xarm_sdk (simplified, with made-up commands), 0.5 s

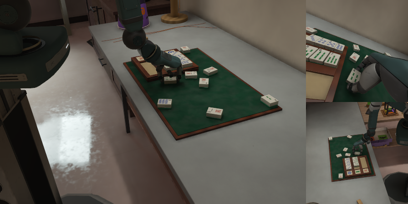R 478 215 899, -1 28 -96, 100 6 1, 27, tips 15 17 125, 15 75 126, 6 43 74. Base. Camera 489 -762 1412, -7 84 -53, 100 5 -6
arm.set_servo_cartesian([477.6, 215.1, 899.2, 179.7, -16.5, 93.3])
arm.set_gripper_position(237)
arm.move_thumb(15.1, 17.1, 124.7)
arm.move_index(14.6, 74.6, 125.6)
arm.move_middle(6.2, 43.2, 73.7)
base.move(0.0, 0.0, 0.0)

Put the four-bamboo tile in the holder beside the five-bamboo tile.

arm.set_servo_cartesian([475.7, 223.0, 921.0, 180.1, -16.5, 93.9])
arm.set_gripper_position(90)
arm.move_thumb(15.5, 27.7, 122.5)
arm.move_index(15.8, 64.5, 123.5)
arm.move_middle(6.3, 43.2, 69.7)
base.move(0.2, 0.0, 0.0)
